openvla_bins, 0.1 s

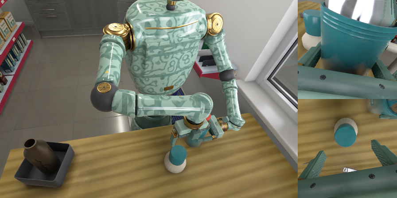R 144 162 681, -6 67 74, 94 -21 26, 100. L 235 163 859, -97 22 -3, -19 -73 66, 93. Base. Camera 817, 5 -68 -73

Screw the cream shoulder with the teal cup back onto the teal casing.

127 135 136 128 128 128 231 128 128 128 128 128 128 202 128 128 128
